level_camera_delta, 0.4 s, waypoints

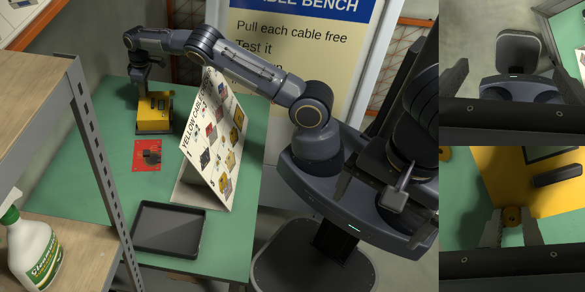R -245 906 1084, 0 100 0, -14 0 -99, 23. L 252 477 299, 0 100 0, -75 0 66, 110. Base. Camera 987, 3 74 67, 100 -4 0

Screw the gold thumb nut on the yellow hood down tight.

R500500500500500500515 L500500500500500500500 B500500500
